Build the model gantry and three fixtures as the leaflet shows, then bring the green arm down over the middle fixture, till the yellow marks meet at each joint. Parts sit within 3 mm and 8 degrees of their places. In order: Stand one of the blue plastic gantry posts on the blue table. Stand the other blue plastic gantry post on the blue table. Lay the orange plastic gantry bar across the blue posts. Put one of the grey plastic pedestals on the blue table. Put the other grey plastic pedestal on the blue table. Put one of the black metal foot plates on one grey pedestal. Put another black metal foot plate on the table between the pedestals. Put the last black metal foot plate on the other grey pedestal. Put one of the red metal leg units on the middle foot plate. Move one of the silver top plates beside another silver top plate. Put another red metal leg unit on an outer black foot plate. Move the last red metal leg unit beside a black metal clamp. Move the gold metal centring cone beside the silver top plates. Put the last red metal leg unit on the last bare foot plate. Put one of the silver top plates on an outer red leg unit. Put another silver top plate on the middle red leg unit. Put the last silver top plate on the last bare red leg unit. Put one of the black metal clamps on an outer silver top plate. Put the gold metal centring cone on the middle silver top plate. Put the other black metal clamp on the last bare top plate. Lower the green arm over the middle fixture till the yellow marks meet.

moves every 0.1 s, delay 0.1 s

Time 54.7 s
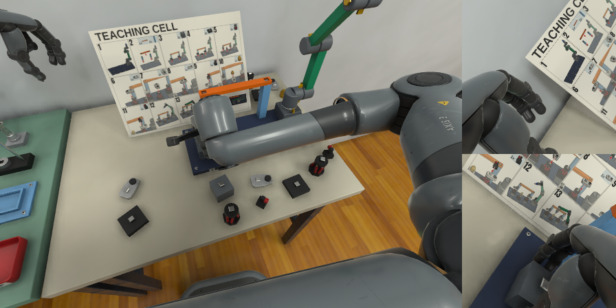C554 R482616343501600498470502595060t517508624i527585625m506585625r487540566e580557318 L397565359500600500491500400045t517484623i526422624m506423625r487460566e384568262 E489554

Re498543486
R500500500e496542484
Re493541482
Re490541480
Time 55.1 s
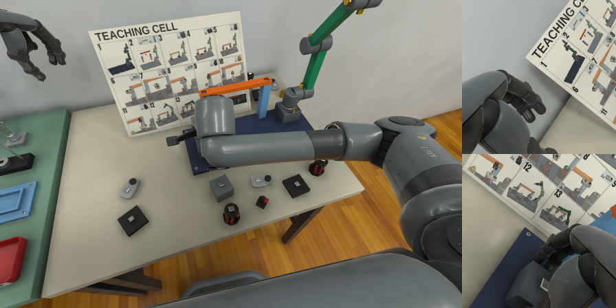C554 R482616343501600498470502595060t517508624i527585625m506585625r487540566e580575312 L397565359500600500491500400045t517484623i526422624m506423625r487460566e384568262 E489554

Re487541478
Re484539476
Re481537474
Re478534473
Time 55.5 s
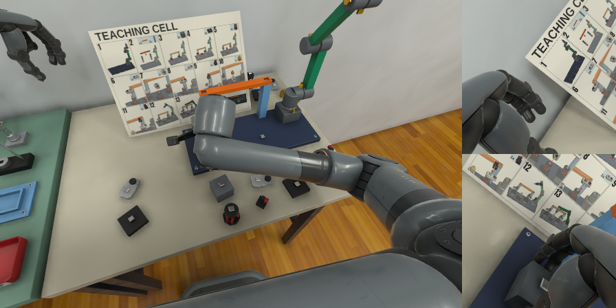C554 R482616343501600498470502595060t517508624i527585625m506585625r487540566e574593302 L397565359500600500491500400045t517484623i526422624m506423625r487460566e384568262 E489554

R500494499t500498500i500502500m500503500e480524480
R500483499e486508495
R502476495500495500500t500498500i500502500m500502500
R504475489500486500500
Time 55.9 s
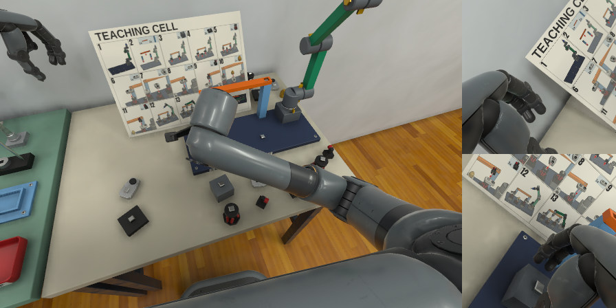C554 R482611343501600498469502595063t517507624i527587625m506587625r487540566e567603295 L397565359500600500491500400045t517484623i526422624m506423625r487460566e384568262 E489554

R506481484501478500500
R508489482501473500500
R508496482500471500500
R507500483500470501500
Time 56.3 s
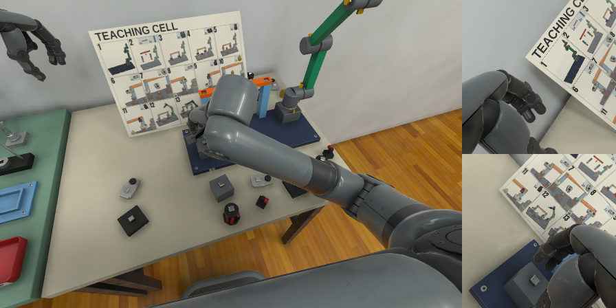C554 R485604336501600499439501579064t517506624i527587625m506587625r487540566e572601295 L397565359500600500491500400045t517484623i526422624m506423625r487460566e384568262 E489554

R506502484500470501500
R506502484500471500500
R506502485499471500500
R506502485499470501500
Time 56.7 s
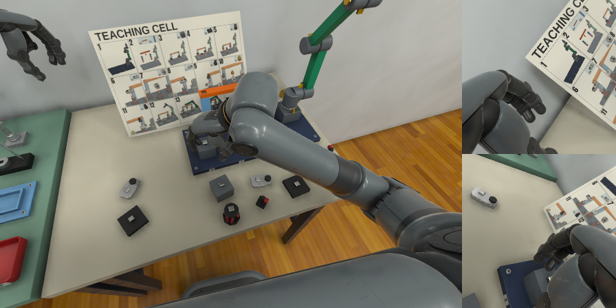C554 R487605329501600500410501544064t517506624i527587625m506587625r487540566e582599292 L397565359500600500491500400045t517484623i526422624m506423625r487460566e384568262 E489554

R507503485499470501500
R507503485500471500500
R506503484500471500500
R507503483499471500500
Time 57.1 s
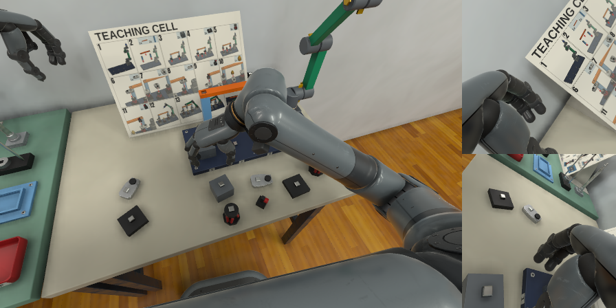C554 R490606322501600501400501501064t517506624i527587625m506587625r487540566e587596292 L397565359500600500491500400045t517484623i526422624m506423625r487460566e384568262 E489554

R507503483499472500500
R507503483499475500500
R506502484499480500500
R506502487500485500500
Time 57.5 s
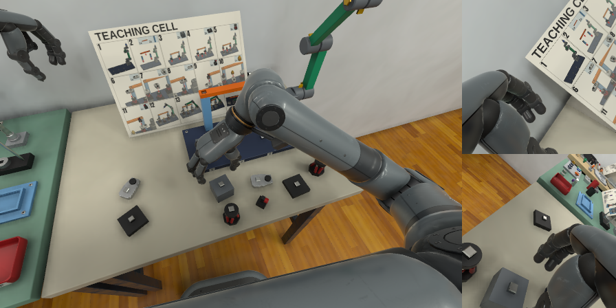C554 R493607315500600500407500462064t517506624i527587625m506587625r487540566e588594293 L397565359500600500491500400045t517484623i526422624m506423625r487460566e384568262 E489554

R504501491500491500500
R502501496499496500500
hold
hold
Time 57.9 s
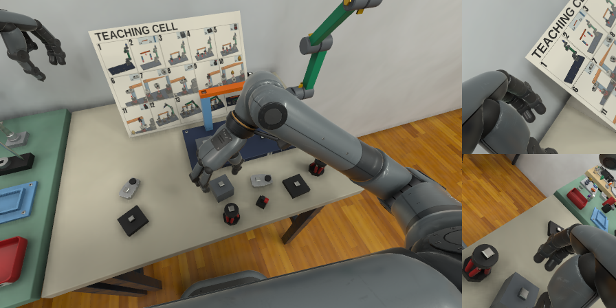C554 R494608311500600500413500451064t517506624i527587625m506587625r487540566e589593293 L397565359500600500491500400045t517484623i526422624m506423625r487460566e384568262 E489554

hold
R501507499
R502515499e501507492
R501520500
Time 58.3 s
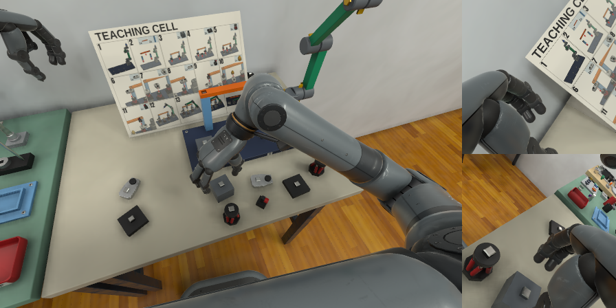C554 R495610311500600500413500451064t517506624i527587625m506587625r487540566e589593293 L397565359500600500491500400045t517484623i526422624m506423625r487460566e384568262 E489554

R500521500
R500518500
R501514499
hold
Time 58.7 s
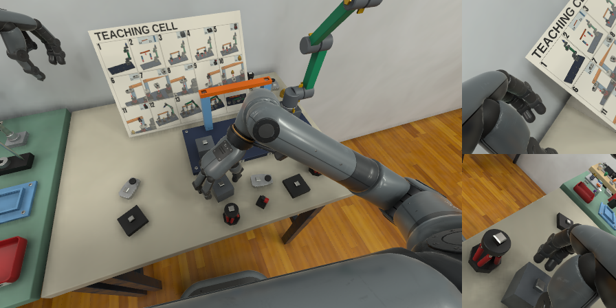C554 R495618311500600499413500451064t517506624i527587625m506587625r487540566e590596289 L397565359500600500491500400045t517484623i526422624m506423625r487460566e384568262 E489554

R500502500
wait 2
Rt500502500i500497500m500497500
Rt500505500i500495500m500495500
Rm500495500
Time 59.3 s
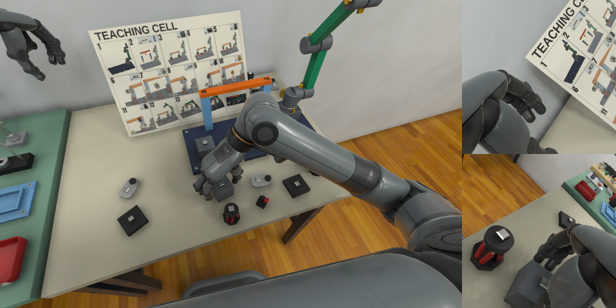C554 R495619311500600500413500451062t517507624i527586625m506586625r487540566e590596288 L397565359500600500491500400045t517484623i526422624m506423625r487460566e384568262 E489554

Rt500504500i500495500m500495500
Rt500504500i500495500m500495500
Rt500504500i500495500m500495500
Rt500504500i500495500m500495500
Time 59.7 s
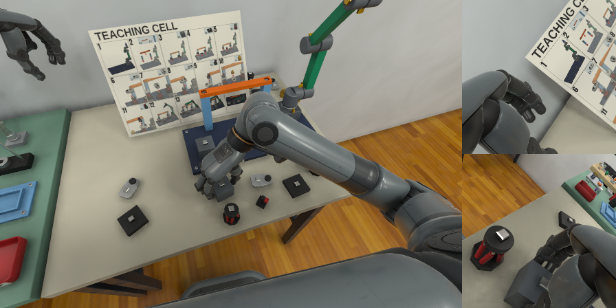C554 R495619311500600500413500451050t517513624i526579625m506579625r487540566e590596288 L397565359500600500491500400045t517484623i526422624m506423625r487460566e384568262 E489554

Rt500504500i500495500m500495500
Rt500499500i500495500m500498500
Rt501513498i500494499m500494498r500500499
Rt502529494i499488498m500488496r500500497
Rt504540488i499483496m500483494
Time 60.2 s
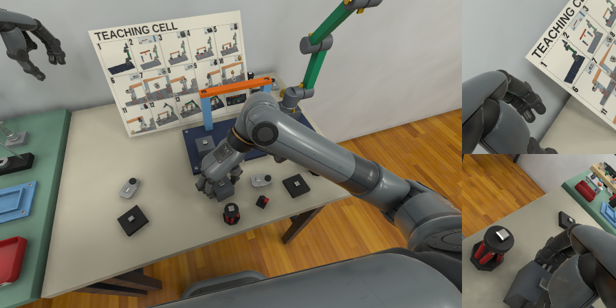C554 R495619311500600500413500451043t517515624i526575625m506575624r487540566e590596288 L397565359500600500491500400045t517484623i526422624m506423625r487460566e384568262 E489554

Rm500483494r500500497
Rt504539488i498479495m500480494r500500497
Rr500500497
Rt504539487r500500497
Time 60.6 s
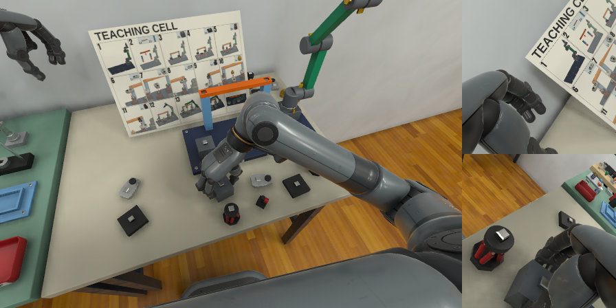C554 R495619311500600500413500451041t516517624i526575625m506575624r487540562e590596288 L397565359500600500491500400045t517484623i526422624m506423625r487460566e384568262 E489554

hold
R501498501m500480493r500501497
R503489504500502500500
R507480509500506500500
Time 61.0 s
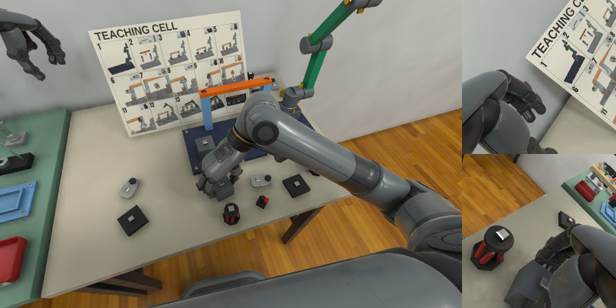C554 R495618311500600500412500452041t516517624i526575625m506575625r487541558e590596288 L397565359500600500491500400045t517484623i526422624m506423625r487460566e384568262 E489554

R514481519500515500500r500501499
R520487528500525500500
R523492531500530500500
R522494529500531500500
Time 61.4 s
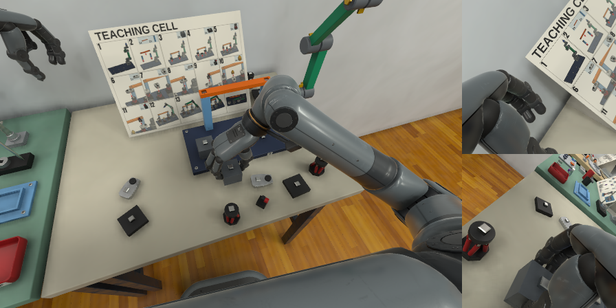C554 R502611321500600500403500478041t516517624i526575625m506575625r487542557e595594287 L397565359500600500491500400045t517484623i526422624m506423625r487460566e384568262 E489554

R519494526500532500500e511502482
R518494525500532500500e507504484
R517495524500532500500
R518495524500532499500
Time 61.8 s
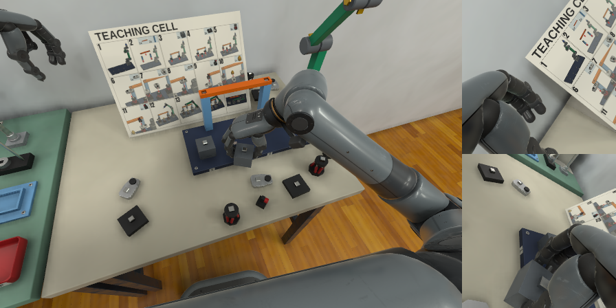C554 R510609332499600499403499525041t516517624i526575625m506575625r487542557e600594280 L397565359500600500491500400045t517484623i526422624m506423625r487460566e384568262 E489554

R518495523501532499500
R517495524501532500500
R518494525500532500500
R519494526500532500500
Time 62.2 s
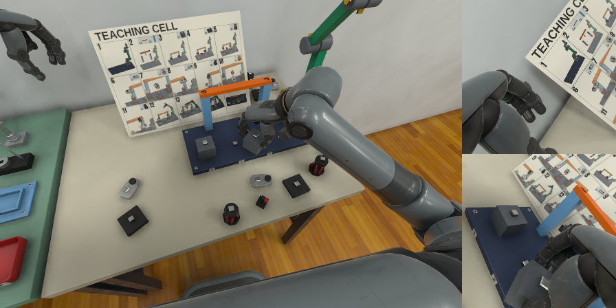C554 R518607343499600500426499567041t516517624i526575625m506575625r487542557e601595277 L397565359500600500491500400045t517484623i526422624m506423625r487460566e384568262 E489554

R520494527501530499500
R519494527501527499500
R516495524500521500500
R513496519500514500500
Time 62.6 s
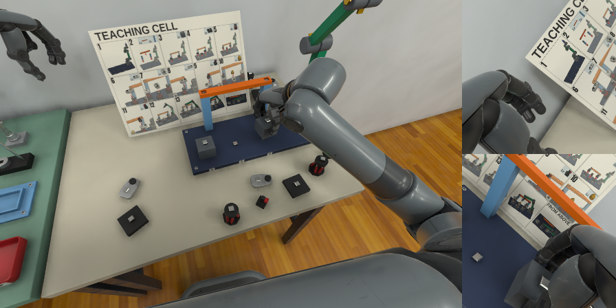C554 R526604355499600501461499592041t516517624i526575625m506575625r487542557e599596279 L397565359500600500491500400045t517484623i526422624m506423625r487460566e384568262 E489554

R508497510500507499500
hold
R500500500
hold
R499501500
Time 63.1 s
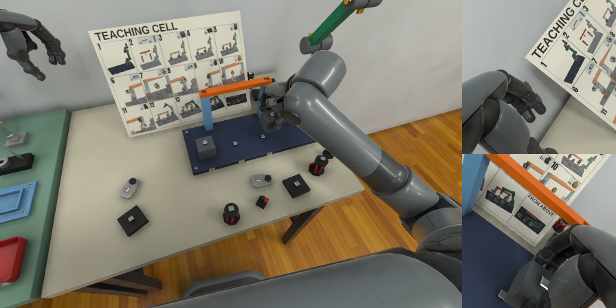C554 R529603358500600500470500595041t516517624i526575625m506575625r487542557e597596281 L397565359500600500491500400045t517484623i526422624m506423625r487460566e384568262 E489554

R496505498t506539487r500501499
R493510497
R492514496
R492515497
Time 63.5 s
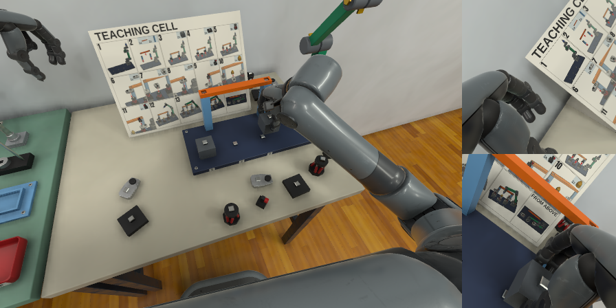C554 R528606358500600500470500595041t517517624i526575625m506575625r486543556e597597281 L397565359500600500491500400045t517484623i526422624m506423625r487460566e384568262 E489554

R494514498
R497512498
R499509499
R500506500
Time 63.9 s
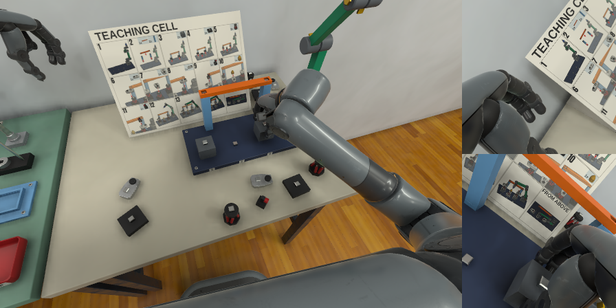C554 R525612357500600500470500595041t518517624i526575625m506575625r486543556e596598279 L397565359500600500491500400045t517484623i526422624m506423625r487460566e384568262 E489554

R500505500
R500507500499501500500
R500509500
R500511500499500500500
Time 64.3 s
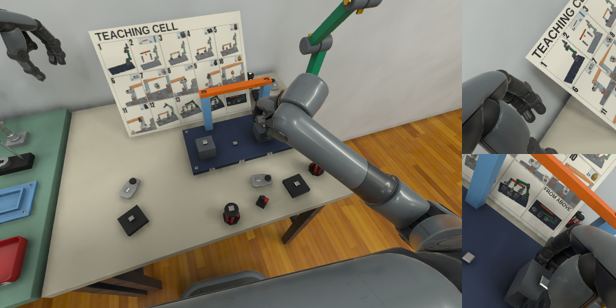C554 R525613357500600501470499595041t518517624i526575625m506575624r486543556e596599279 L397565359500600500491500400045t517484623i526422624m506423625r487460566e384568263 E489554

hold
R501511499t503539487
L500501502500500500500
hold
R501510500
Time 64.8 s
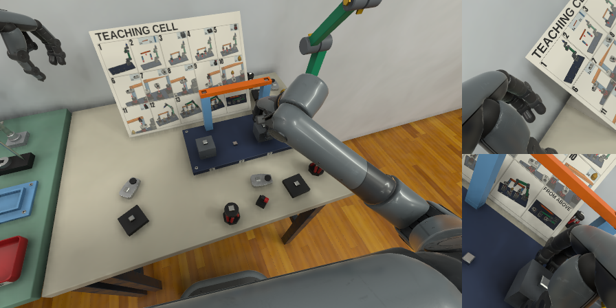C554 R525613357499600501470499595041t517517623i526575625m506575624r486543556e596599279 L397565359500600500491500400045t517484623i526422624m506423625r487460566e384568263 E489554

R501503500
R501497499
R500496499
R499496498
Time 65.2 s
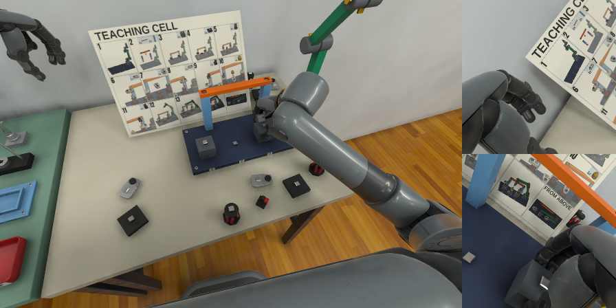C554 R525613356500600500470500595041t516517623i526575625m506575625r486543556e596599278 L397565359500600500491500400045t517484623i526422624m506423625r487460566e384568262 E489554

R499500498
R500503499
R500504500
R500504500
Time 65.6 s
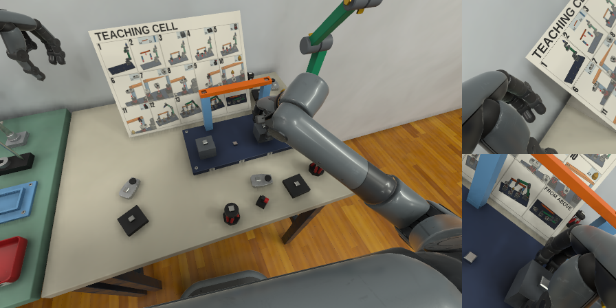C554 R525613356500600500470500595041t516517623i526575625m506575625r486543556e596599278 L397565359500600500491500400045t517484623i526422624m506423625r487460566e384568262 E489554

hold
hold
hold
R500501500
R500503500
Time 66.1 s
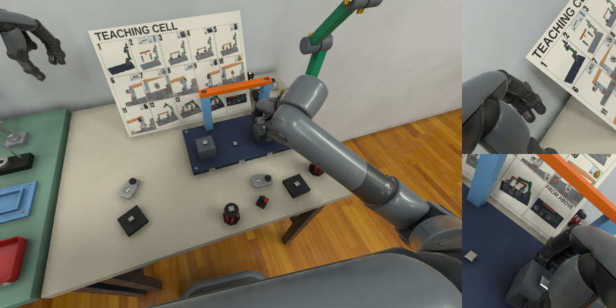C554 R525614356500600500470500595041t516517623i526575625m506575625r486543556e596599278 L397565359500600500491500400045t517484623i526422624m506423625r487460566e384568262 E489554

R500504500
R500503500
R500503500
hold
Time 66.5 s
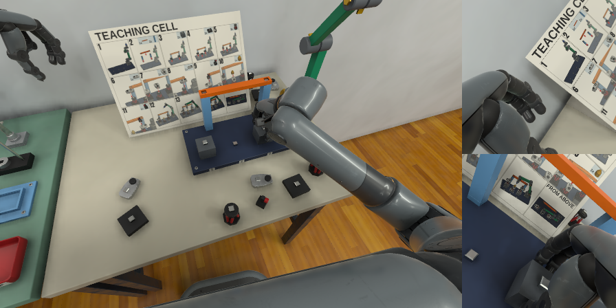C554 R525615357500600500470500595041t516517623i526574625m506575624r486543556e596599277 L397565359500600500491500400045t517484623i526422624m506423625r487460566e384568262 E489554

hold
R500502500t502521496i499490498m500490497
Rt500501500i500499500m500499500
Rt500499500i500501500m500501500
Rt500499500i500502500m500501500
Rt500499500i500502500m500502500
Rt500498500i500502500m500502500
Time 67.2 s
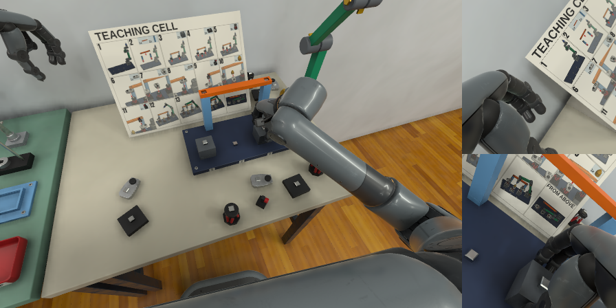C554 R525615356500600500470500595046t516514623i526576625m506577625r486543556e596599277 L397565359500600500491500400045t517484623i526422624m506423625r487460566e384568262 E489554

R500500500t501493500i501507500m500508500r500499504
R500499500i501508500m500509500r500497506
Rt500496500m500505500r500498507
Ri500502500r500499506
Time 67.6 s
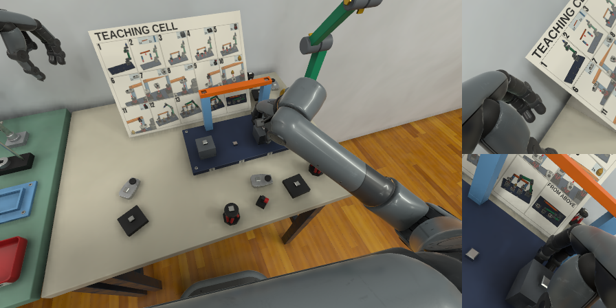C554 R525616356500600500470500595058t517508624i527583625m506584625r487541560e596599277 L397565359500600500491500400045t517484623i526422624m506423625r487460566e384568262 E489554

R500493499t500497500i500504500m500504500r500500504
R499482499t500495500i501505500m500505500r500500503
R490475492500499500500t500496500m500505500
R475475481500497500500
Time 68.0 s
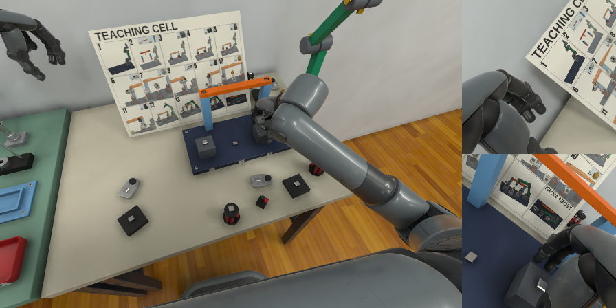C554 R525612356500600500470500595067t517505624i527588625m506588625r487540566e595599279 L397565359500600500491500400045t517484623i526422624m506423625r487460566e384568262 E489554

R462480472500496500500
R455488466500495500500
R452495464500493500500
R451498463499492500500
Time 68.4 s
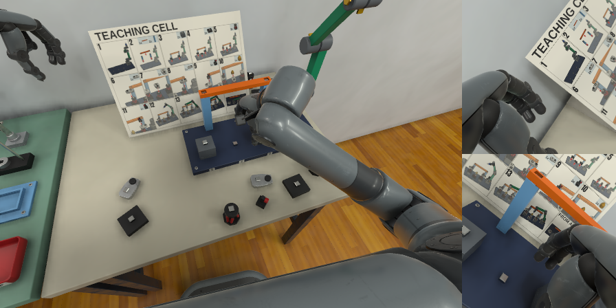C554 R510604345500600500465500594071t516503624i527590625m506591625r487540567e589600285 L397565359500600500491500400045t517484623i526422624m506423625r487460566e384568262 E489554

R451501463499491500500
R451504463500490500500
R451507463500490500500
R451508463500491500500
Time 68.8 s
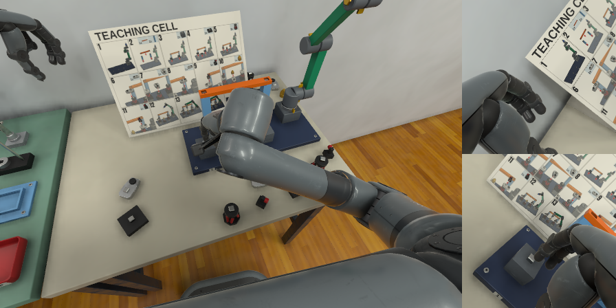C554 R489604329500600500453500588071t516503624i527590625m506591625r487540567e576602291 L397565359500600500491500400045t517484623i526422624m506423625r487460566e384568262 E489554

R452508463500491500500
R452508463499491501500
R452508463499491501500
R451508462500492500500
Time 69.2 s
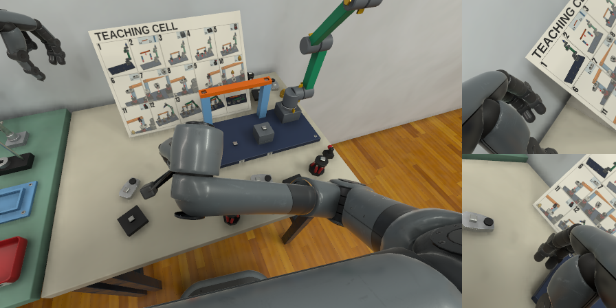C554 R468608313500600500442500581071t516503624i527590625m506591625r487540567e561604294 L397565359500600500491500400045t517484623i526422624m506423625r487460566e384568262 E489554

R453507464500493500500e463492509
R458506467500494501500e469480519
R466506474500495501500e475476522
R475505481499497501500e480479517
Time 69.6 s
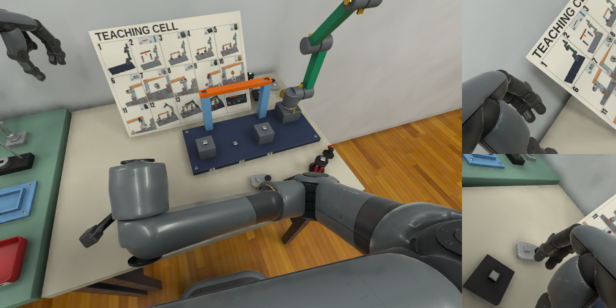C554 R448611298501600501433500574071t516503624i527590625m506591625r487540567e544600298 L397565359500600500491500400045t517484623i526422624m506423625r487460566e384568262 E489554

R485503489e488486510
R495500495
hold
hold
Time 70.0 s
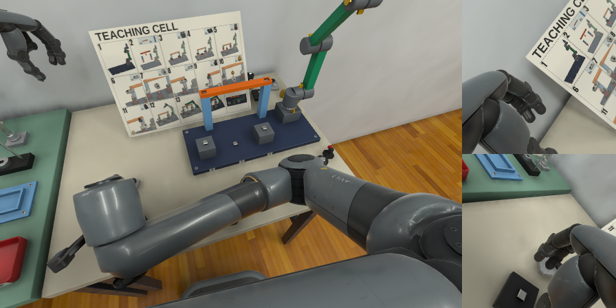C554 R440612292500600500431500573071t516503624i527590625m506591625r487540567e538594303 L397565359500600500491500400045t517484623i526422624m506423625r487460566e384568262 E489554

R500500501
R500504501
R500512500
R500519500
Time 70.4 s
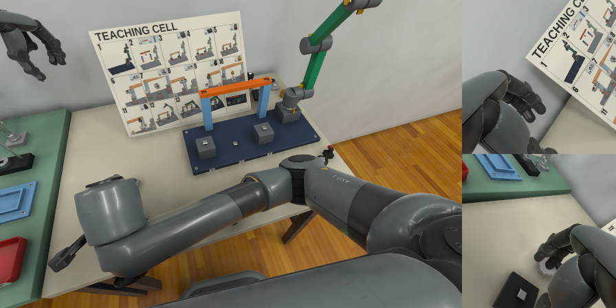C554 R440613292500600500431500573071t516503624i527590625m506591625r487540567e538594303 L397565359500600500491500400045t517484623i526422624m506423625r487460566e384568262 E489554

R500522500
R500520500
R500517499
R500511500
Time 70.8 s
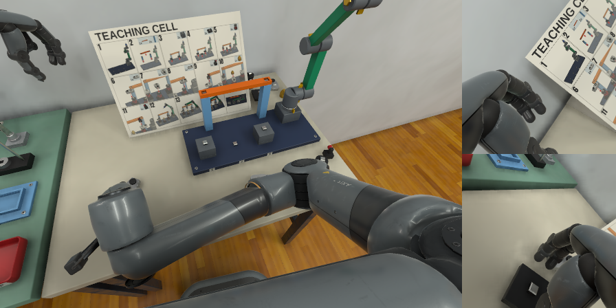C554 R440622292500600500431500573071t516503624i527590625m506591625r487540567e541596302 L397565359500600500491500400045t517484623i526422624m506423625r487460566e384568262 E489554

hold
R501502500
hold
hold
